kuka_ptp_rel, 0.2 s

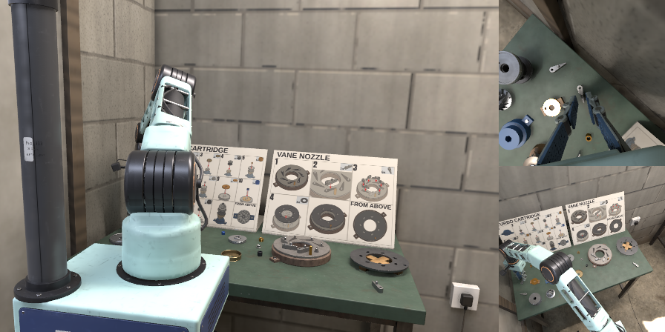R joints -14 59 21 64 -11 64 68, 573 297 45, -13 11 -99, 61 79 1, 21. Torso joints 371. Base. Camera -580 -229 452, 98 14 -17, 14 -99 4

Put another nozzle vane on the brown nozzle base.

PTP_REL {A1 -0.29, A2 0.62, A3 -0.21, A4 0.68, A5 -0.05, A6 -1.36, A7 0.21}
